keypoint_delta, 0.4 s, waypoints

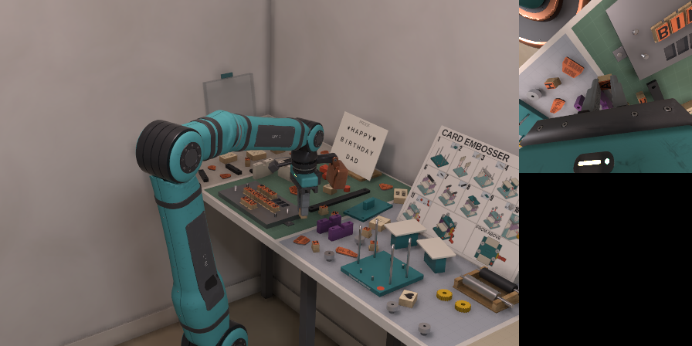R 127 1042 2051, 0 100 0, -26 0 97, 19. Camera 1904, 0 41 91, 100 0 0

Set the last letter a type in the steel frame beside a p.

R473458562505501526491501472
